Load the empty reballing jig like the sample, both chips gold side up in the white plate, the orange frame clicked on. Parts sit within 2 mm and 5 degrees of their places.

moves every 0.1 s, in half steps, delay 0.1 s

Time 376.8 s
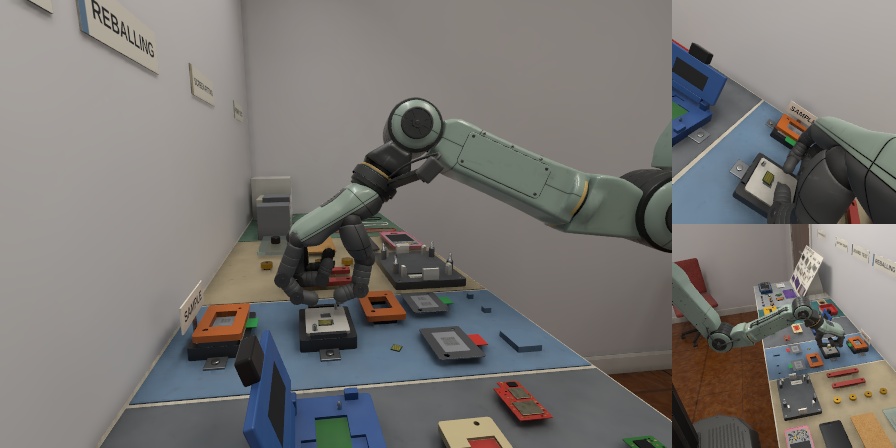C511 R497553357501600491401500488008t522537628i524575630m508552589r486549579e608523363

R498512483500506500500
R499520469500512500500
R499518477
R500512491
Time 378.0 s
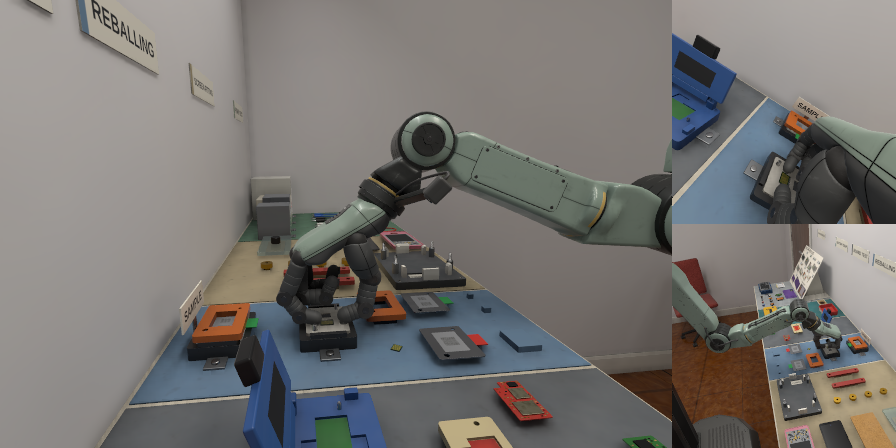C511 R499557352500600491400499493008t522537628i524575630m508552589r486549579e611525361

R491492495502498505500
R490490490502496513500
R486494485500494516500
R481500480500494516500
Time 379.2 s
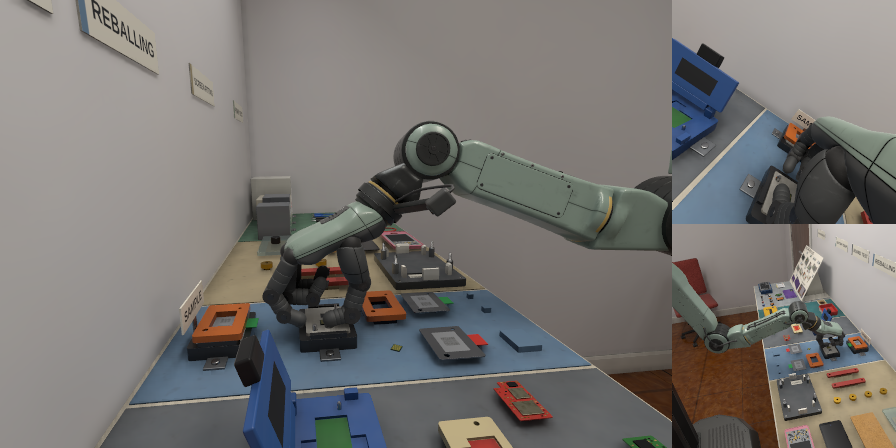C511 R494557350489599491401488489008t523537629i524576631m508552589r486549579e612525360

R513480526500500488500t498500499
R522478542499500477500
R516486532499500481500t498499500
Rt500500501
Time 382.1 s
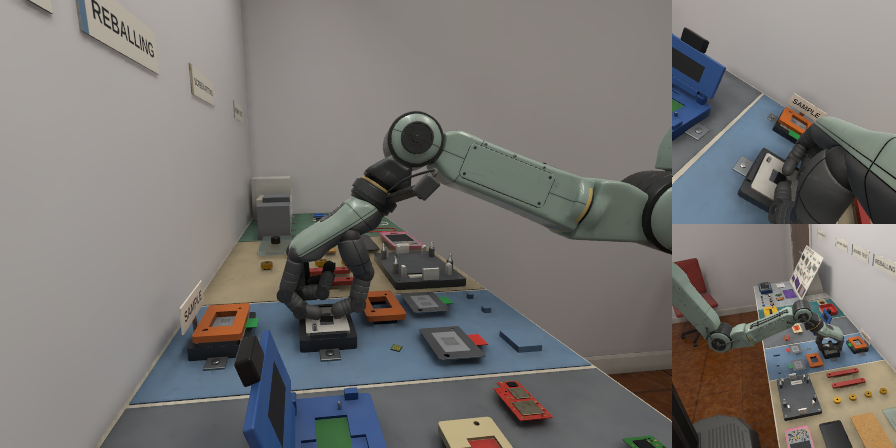C511 R497558356502600491400501492003t523540628i524571630m508552588r486549579e608523362

Rm500500497r500500497
hold
hold
R502498501
R502490501m500500499r500501499
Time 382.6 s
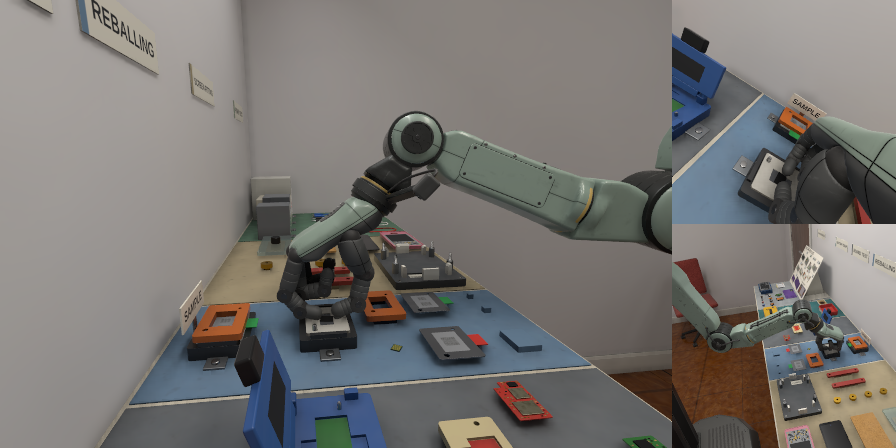C511 R497558356502600491400501492003t522540628i524571630m508552584r486549574e608523362

R501476498506500501500
R501466494513500501500
R507464483522500501500
R515468469531500502500
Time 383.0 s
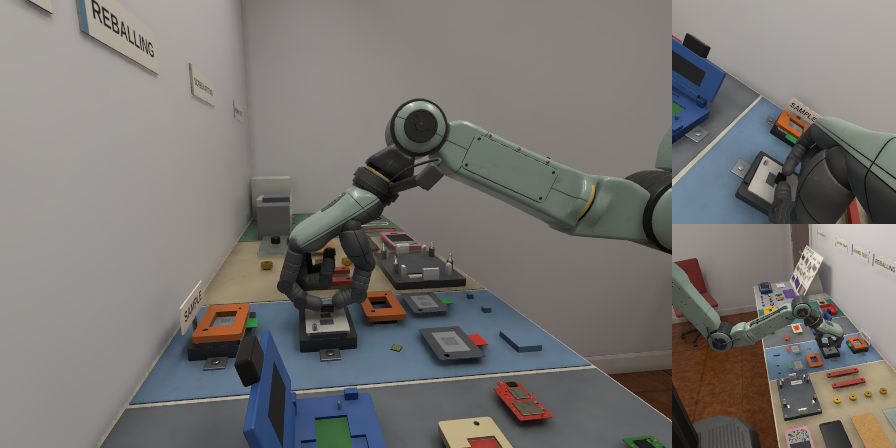C511 R498553356502600496400501493003t523540629i524571630m508552583r486550573e608523361

R522478462535498504500
R524490458535498504500
R525498456534500501500
R525500456534500501500
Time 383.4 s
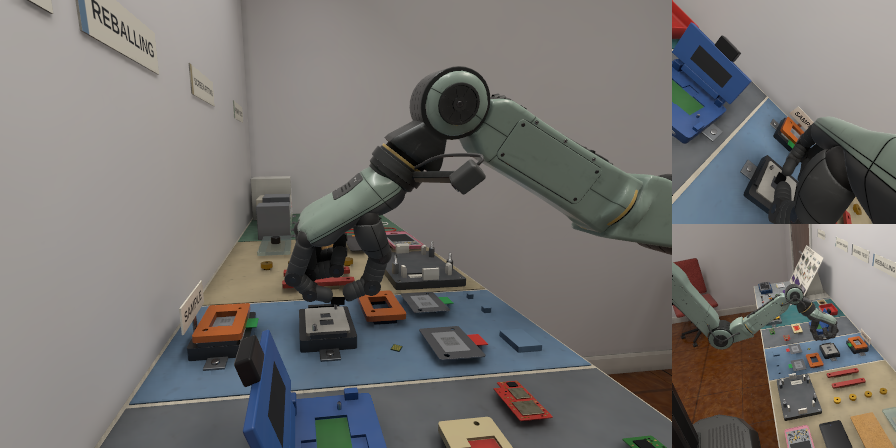C511 R502548350499598520400500492003t522540629i524571630m508552583r486550573e611524354

R525502456535500504500
R526504457533500503500
R525502459529500502500
R522502462524500502500
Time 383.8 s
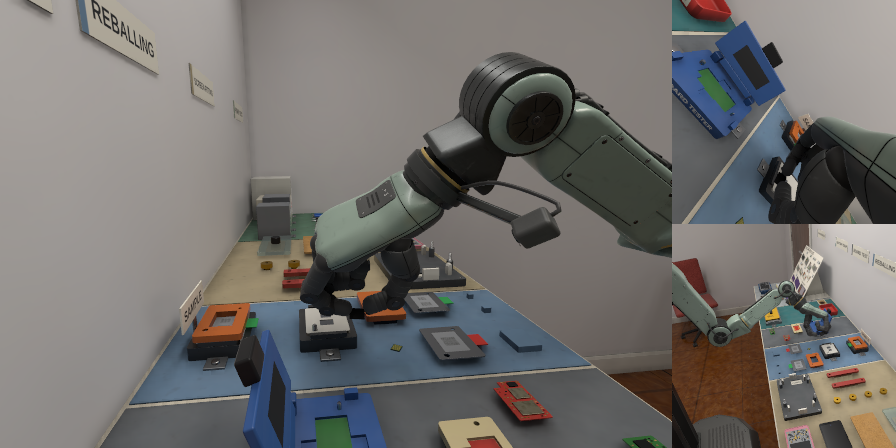C511 R506548342497591542400500493003t522540629i524571630m508552583r486550573e615526347

R517502470518500501500
R514502480513498501500
R508502486507498499500
R504502493503500499500
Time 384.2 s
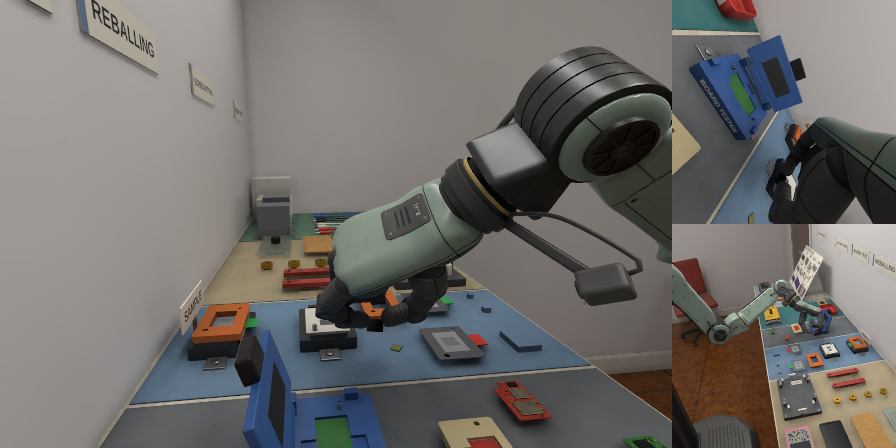C511 R511548335495582557400500492003t522540629i524571630m508552583r486550573e618526343

hold
Rt500501499
R500500500t500501500i500499500
Rt500499500i500501500
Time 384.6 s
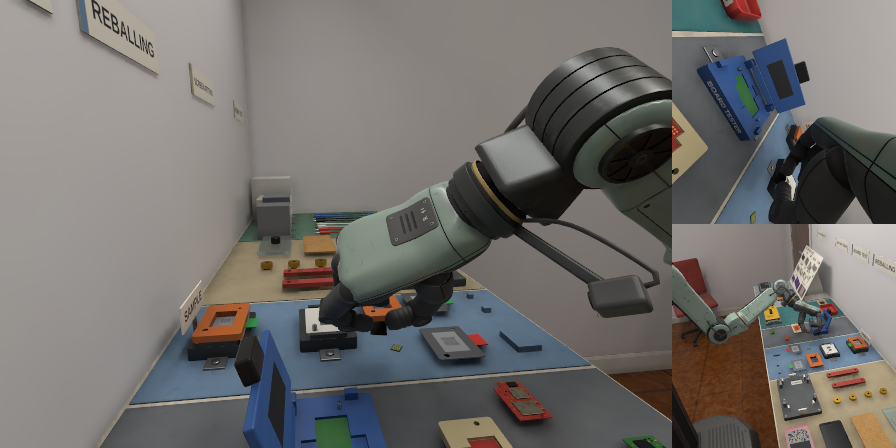C511 R512548334495581558400500492003t522540629i524571630m508552583r486550573e618526342

hold
Rt500498500i500502500
Rt500496500i499505500m500500503r500499503
Ri499505500m500500505r500499504
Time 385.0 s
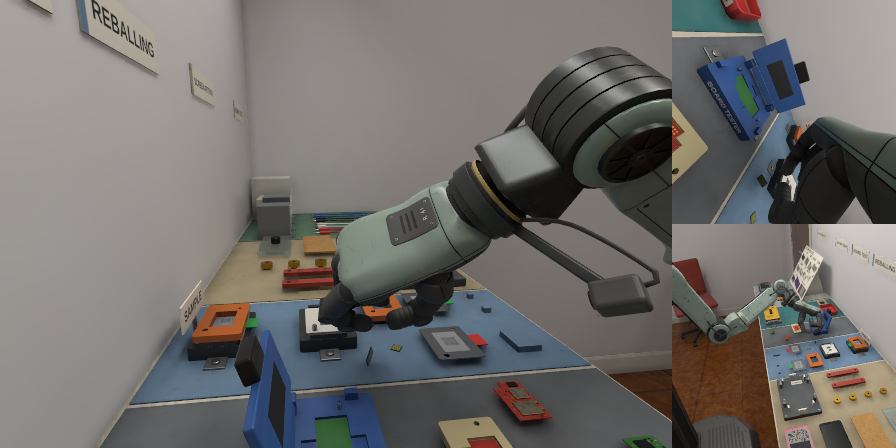C511 R512548334495581558400500492004t522539629i524572630m508552583r486550573e618526342

Rm500500505r500499505
hold
R500496500m500500502r500500502
R502492501498500499500
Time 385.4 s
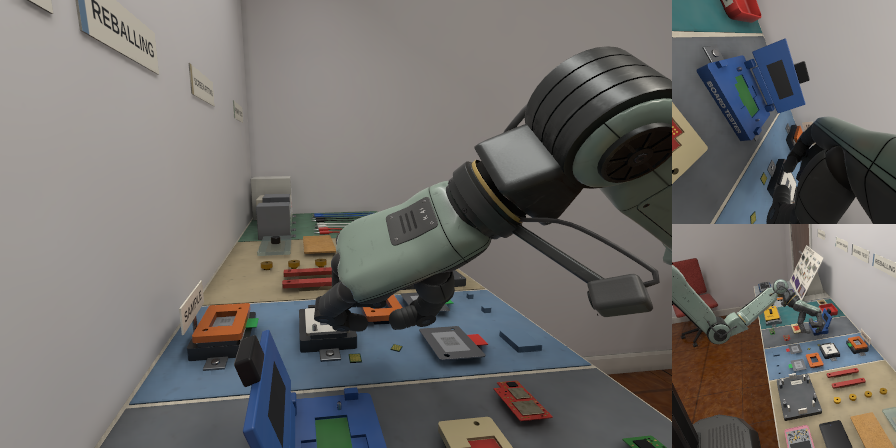C511 R512548334495581558400500492010t522536629i523577631m508552588r486549578e618526342

R500492509487500499500
R498494520473500499500r500500501
R498496524467500497500
R499496522465500496500
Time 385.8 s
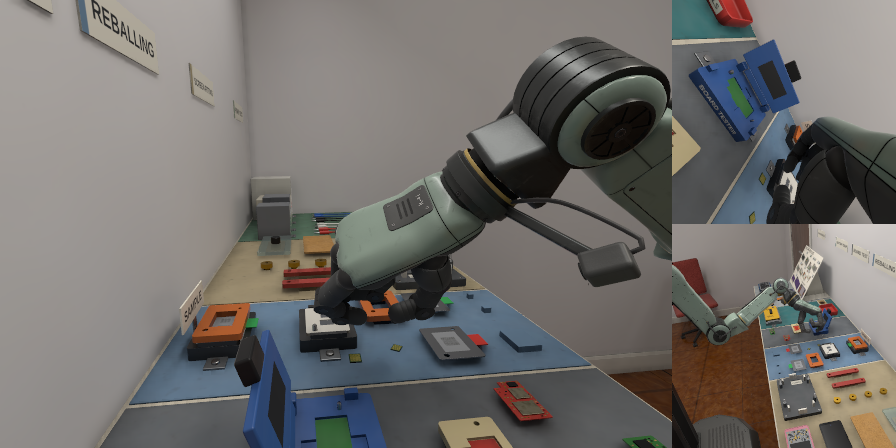C511 R512547336496587550400500492010t522536629i523577631m508552589r486549579e617526345

R498498520465500496500
R499498518466500499500
R499496518466500499500
R498498520467500497500
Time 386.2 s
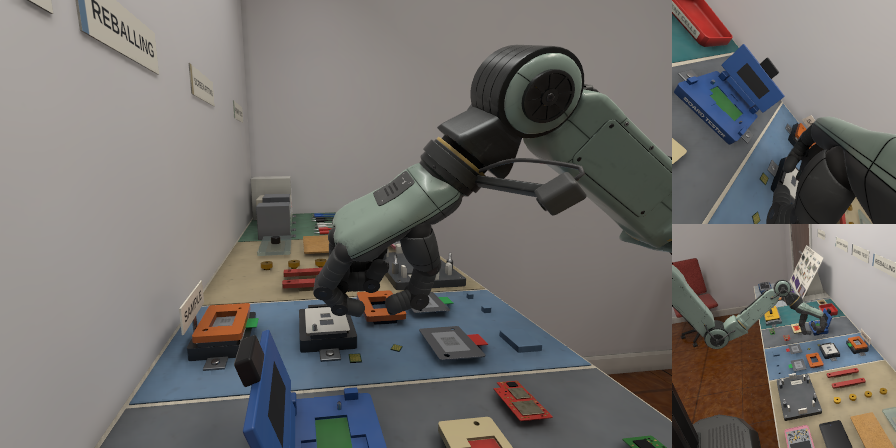C511 R511547339498596529400500492010t522536629i523577631m508552589r486549580e618527350

R499498522465502496500
R500498521467502497500
R499500518473500499500
R499500513480500498500
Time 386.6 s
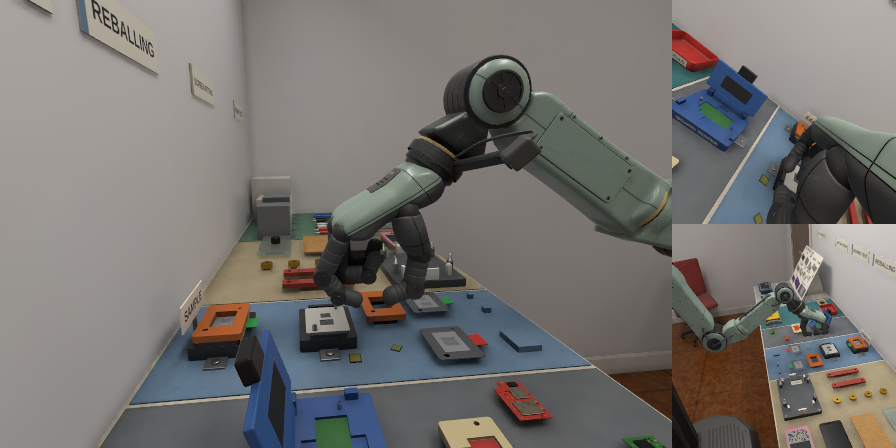C511 R511546342500600500400500493010t522536629i523577631m508552589r486549580e618527356

R501500507
R499500502
R500500500500500500500
hold
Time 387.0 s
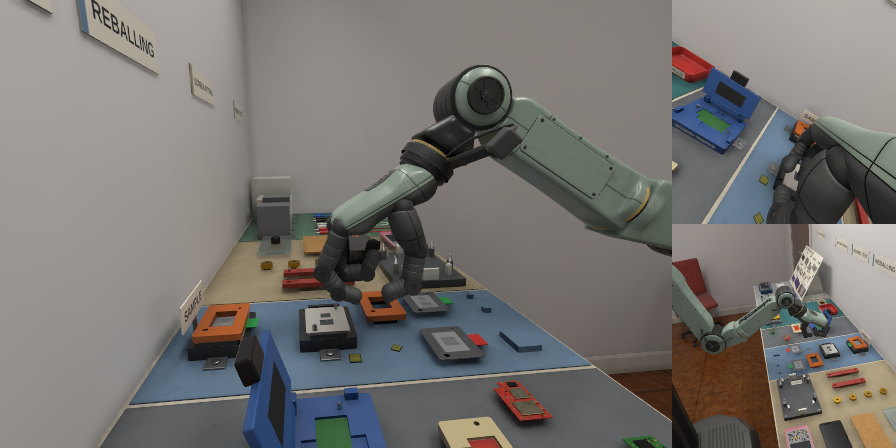C511 R511546344501600491400500492010t522536629i523577631m508552589r486549580e618527358

Rt500502500i500498500
R502500501500496500500t500501500i500499500
R504500500500490500500t500502499i500498499m500500498r500500498
R508500502502484501500t500502500i500498500m500500501r501500500
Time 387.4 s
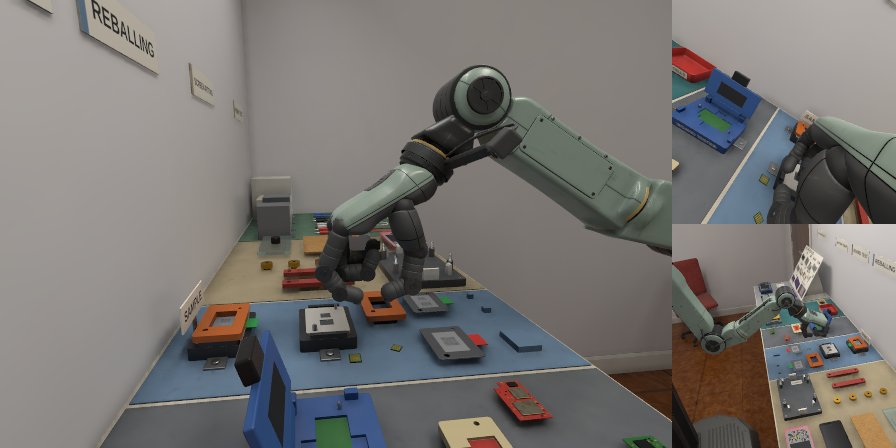C511 R511546344501600491400500491008t522537629i524576631m508552589r486549580e618527358

R510500503502478501500t500501500i500498500m499500500r500500499
R511500504500472500500i500498500m500500498r500500498
R511502504500466500500t500501500i500499500m500501501r500500501
R511504504502464501500i500498499m500501500r500500501
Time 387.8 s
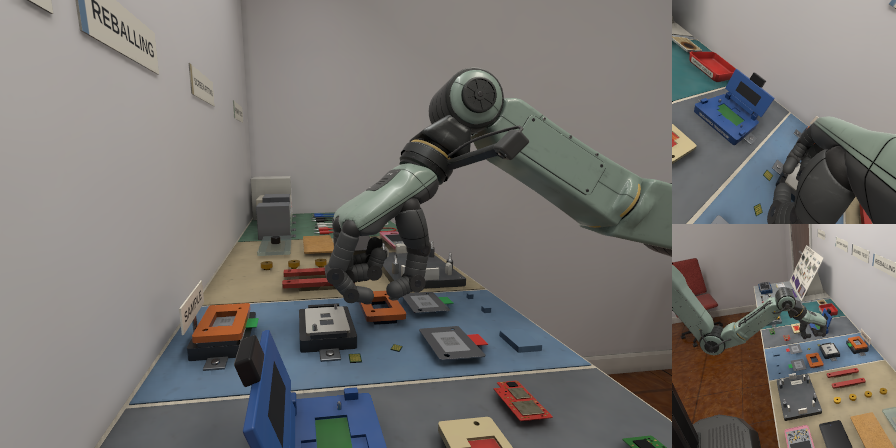C511 R514546345502600492404500472006t523538628i524573630m508552588r486549578e618527360

R511506504503462499500t499500500i500501500m500500502
R510508503501462498500i500501500
R508508502500464500500
R505508503502464501500
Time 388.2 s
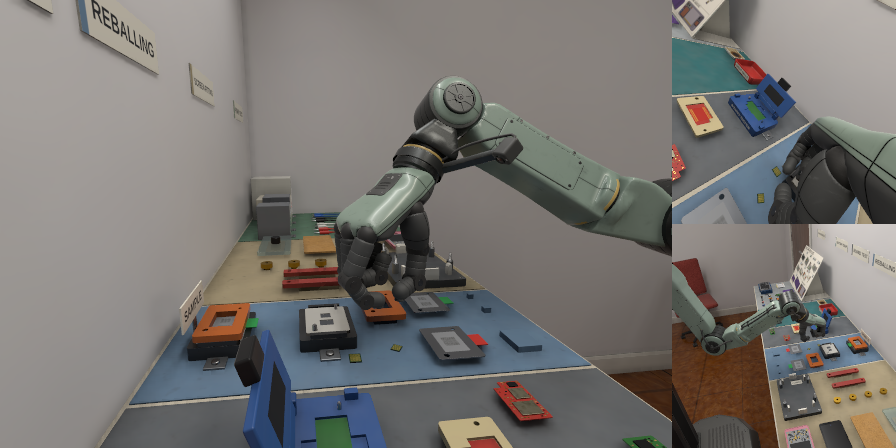C511 R516548345504600495416500446006t522538628i524574630m508552589r486549579e615526362

R503510502503464499500t501501500
R504512500501464498500
R504512500500464500500
R502514501502464501500
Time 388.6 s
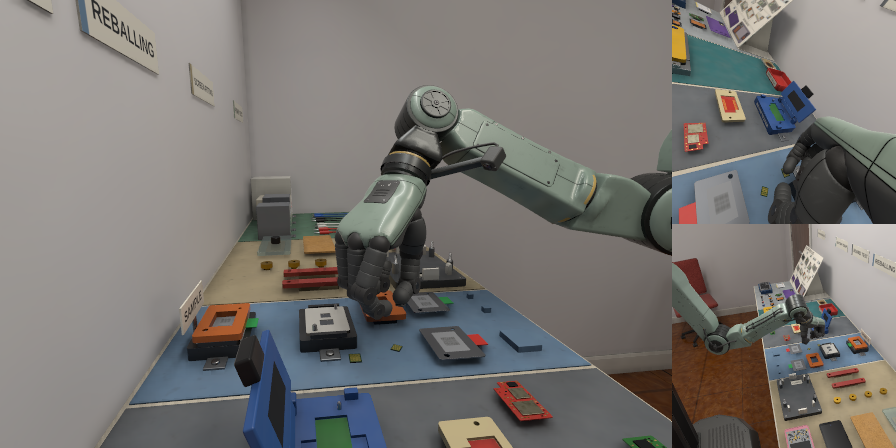C511 R517550346505600497434501425005t522539628i524574630m508552590r486549579e611524364

R502514501503464499500
R500514500501468498500
R500512500500474500500
R500516500500484500500
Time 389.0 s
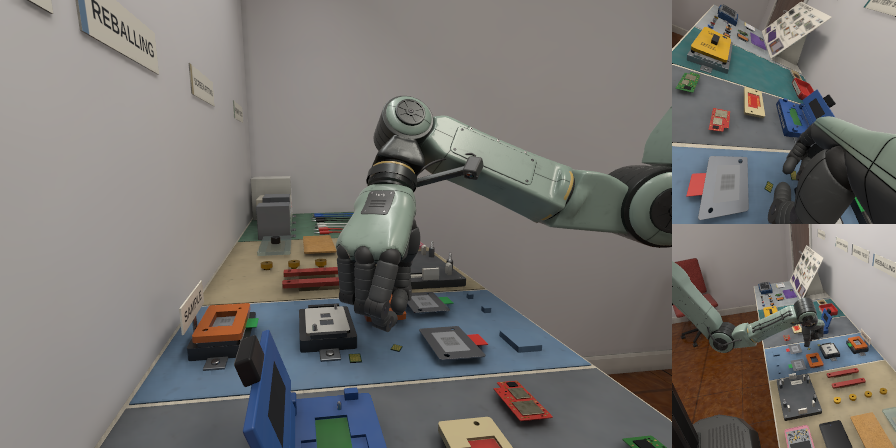C511 R517553346505600500456502410005t523539628i524574630m508552590r486549579e605522365

R500518500500492500500
R500514500
R500510500
hold
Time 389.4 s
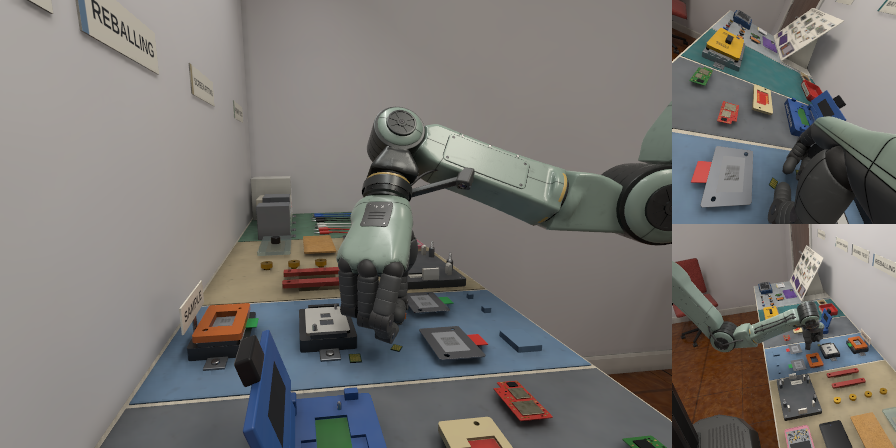C511 R517557346505600500461502408005t523539628i524574630m508552590r486549579e604521365

hold
hold
R502510497
R505520496
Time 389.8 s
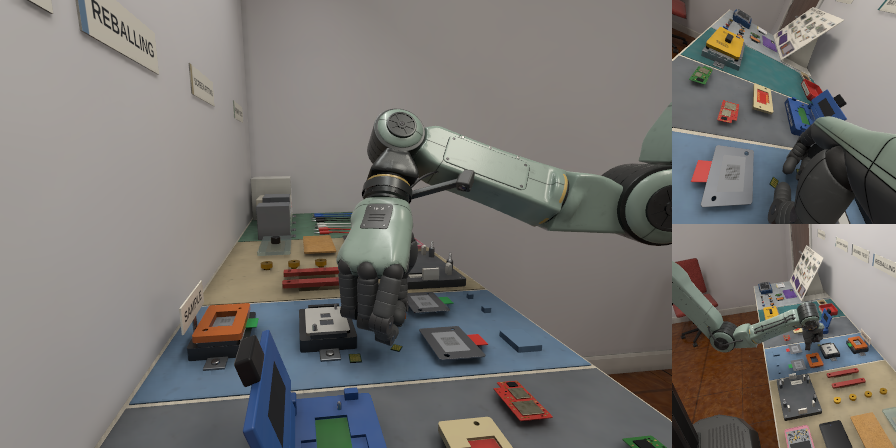C511 R517557346505600500461502408005t523539628i524574630m508552590r486549579e604521365

R505524496
R502520497
R501516498
R500510500
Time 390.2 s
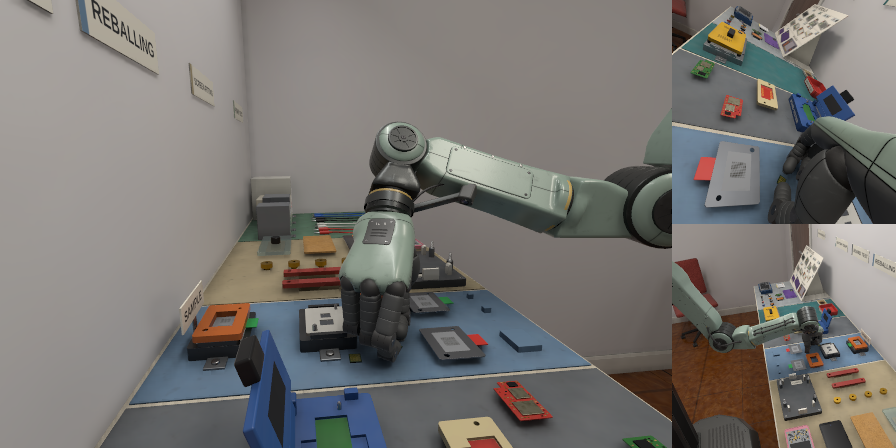C511 R518562345505600500461502408005t523539628i524574630m508552590r486549579e606522365

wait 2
Rt500501500i500500501
Rt499504500i500496501
hold
Rt500504500i500496501
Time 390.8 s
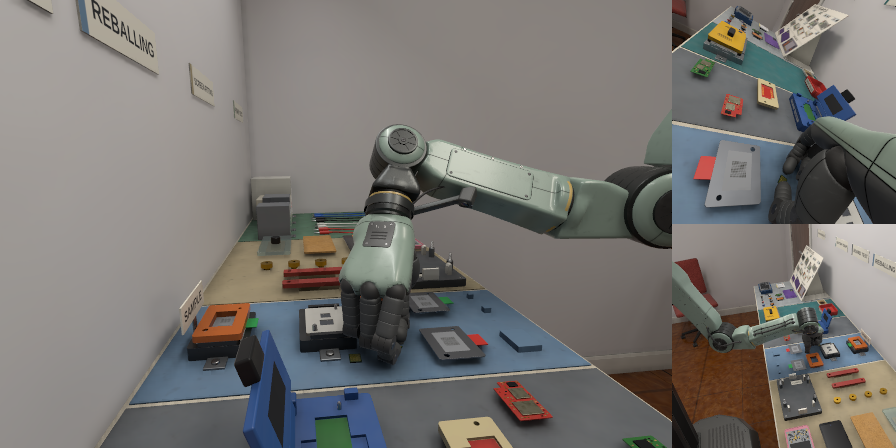C511 R518562345505600500461502408002t522541628i524573630m508552590r486549579e606522365

Rt500503500i500495500
Rt500503500
Rt500499500i500499500
Ri500499499m500500498r500500498
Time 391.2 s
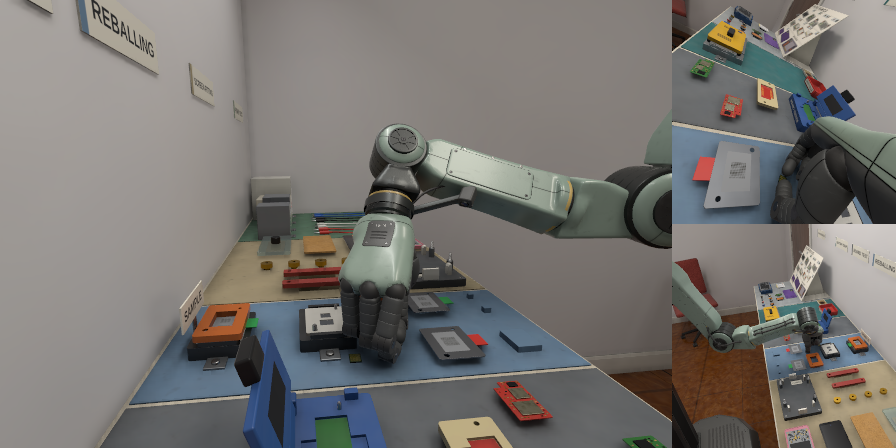C511 R518562345505600500461501408000t522543629i524570631m508552590r486549579e606522365

Rt501500499m500500497r500500497
Rt500501499i500498500m500500497
Rm500500497r500500498
hold
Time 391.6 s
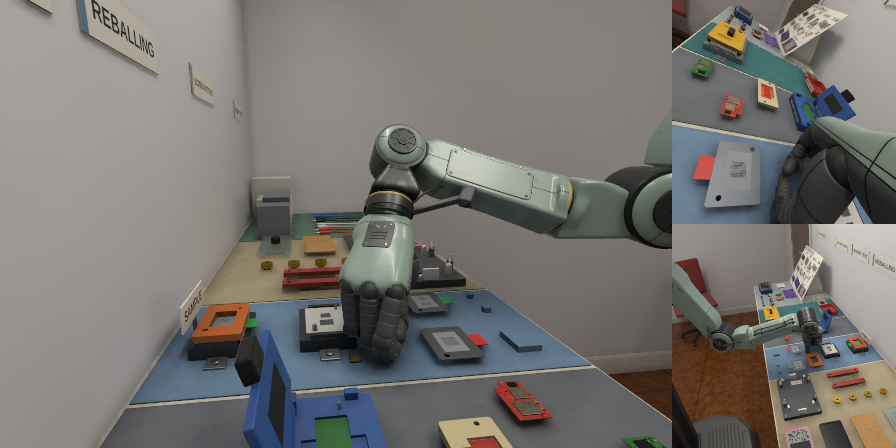C511 R518562345505600500461502408000t522543628i524570630m508552587r487549577e606522365

hold
R502498501
R502492501
R502484501502508501500
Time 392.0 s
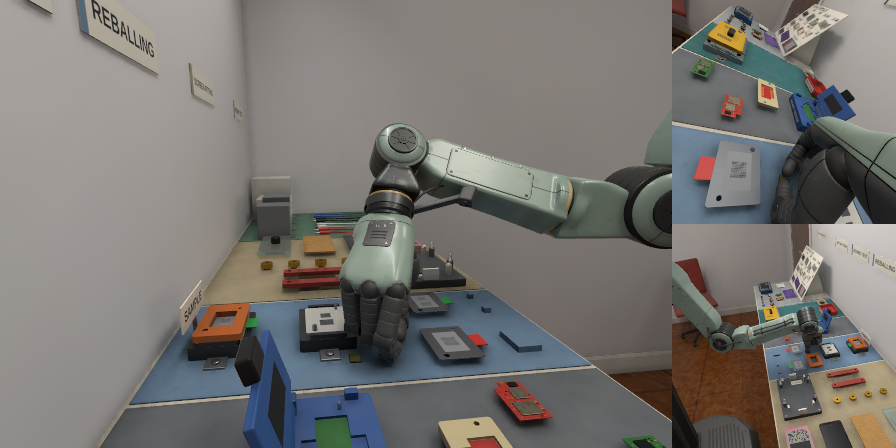C511 R518562345505600500461502408000t522543628i524570631m508552585r487549576e606522365

R499476502500516500500
R494474503500524500500
R486476508500532500500
R481482510500534500500
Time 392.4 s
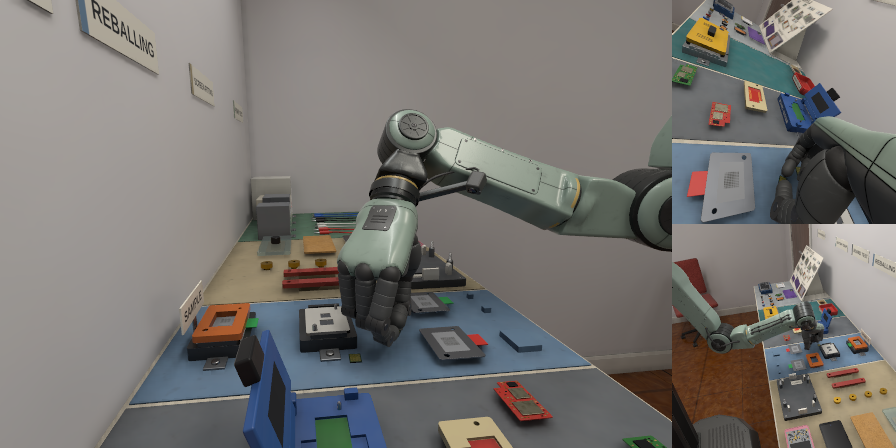C511 R517557346505600499448502414000t522543628i524570631m508552585r487549576e607523365

R477490512500534500500
R477496512500536500500
R479498513500536500500
R479498513502534501500
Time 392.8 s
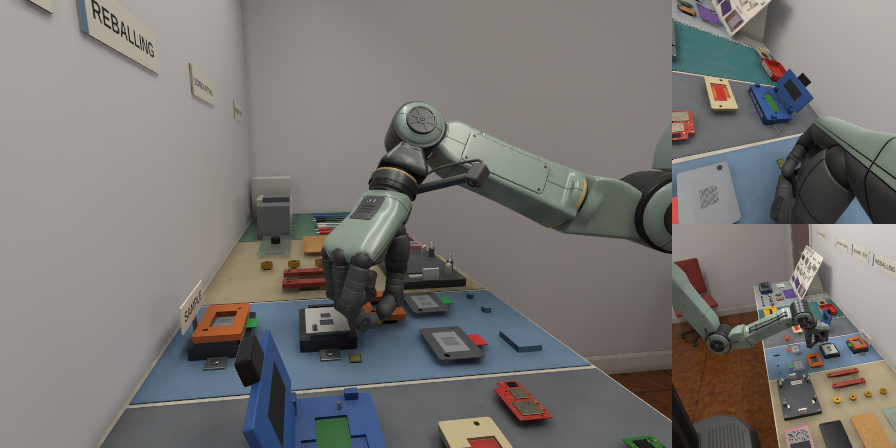C511 R513555348505600498430502429000t522543628i524570631m508552585r487549576e609524364

R477498512502534501500
R477500512502536501500
R476500514500536500500
R476500514499536502500
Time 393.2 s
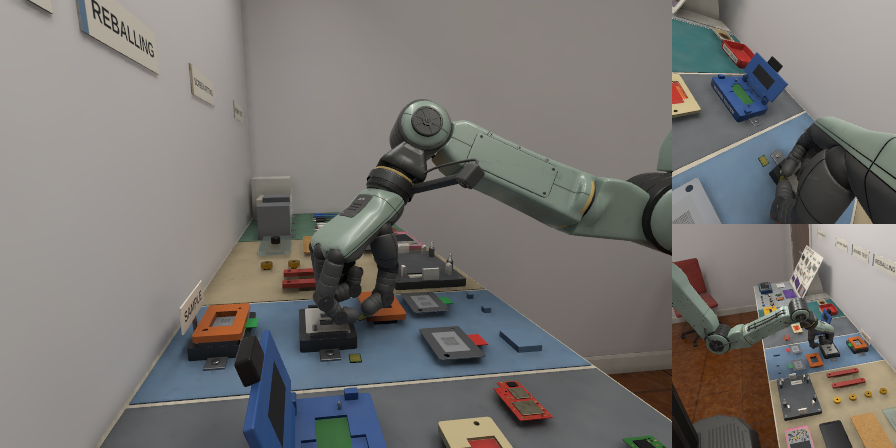C511 R507555351504600497411503454000t522543628i524570631m508552585r487549576e610524363

R476500514501536503500
R477500512502534501500
R476500514502534501500
R476502514500530500500
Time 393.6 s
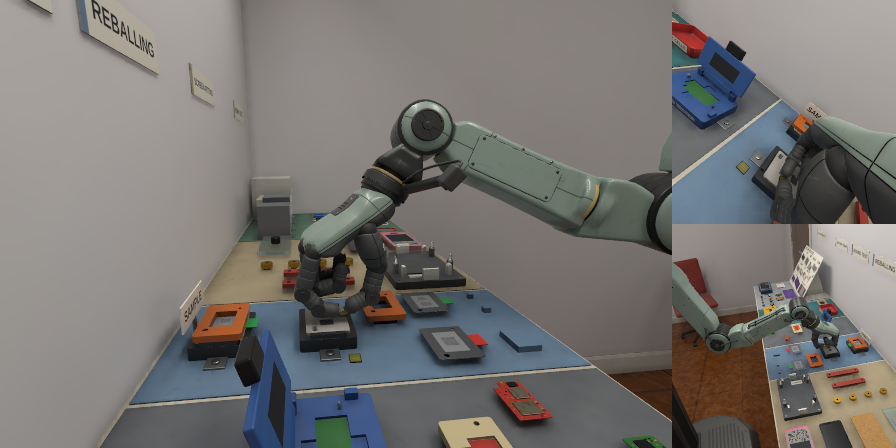C511 R502555354503600496402502479000t522543628i524570631m508552585r487549576e610524362

R477502512500524500500
R481500510502518501500
R487502507502512501500
R494504503500508500500
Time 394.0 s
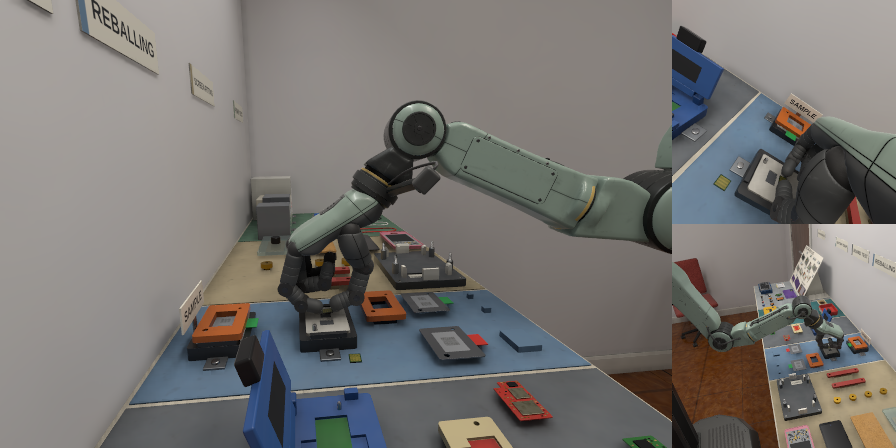C511 R497555357503600496400502496000t522543628i524570631m508552585r487549576e608523361

R499504502
hold
hold
hold
R497500505
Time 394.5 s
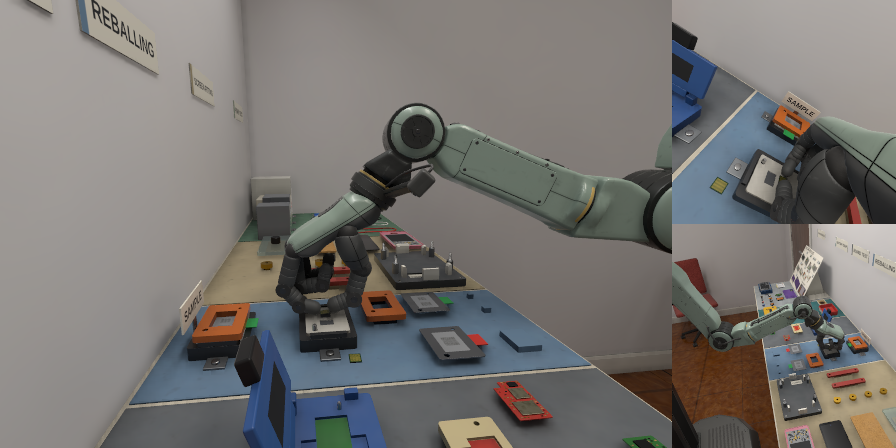C511 R497556357503600495400502498000t522543628i524570631m508552585r487549576e608523361

R497502510
R498504508
R498506503
R498506499
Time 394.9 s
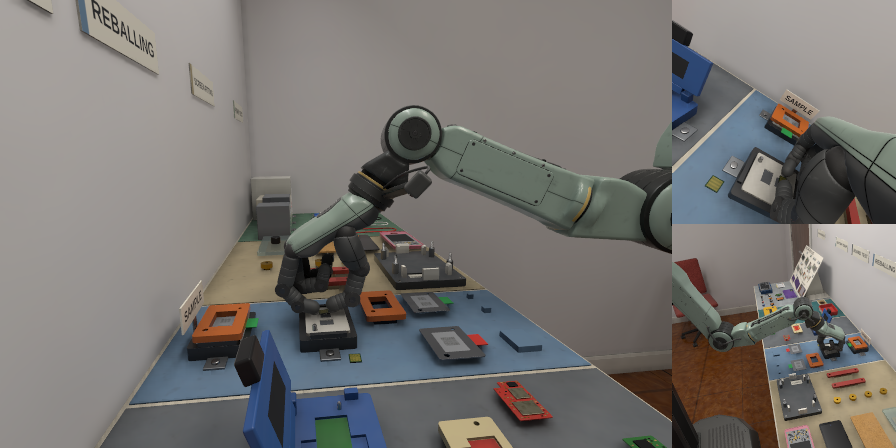C511 R496556359503600495400503498000t522543628i524570631m508552585r487549576e607523362

hold
R500502500t500501500i500499500
Rt500499500i500501500
hold
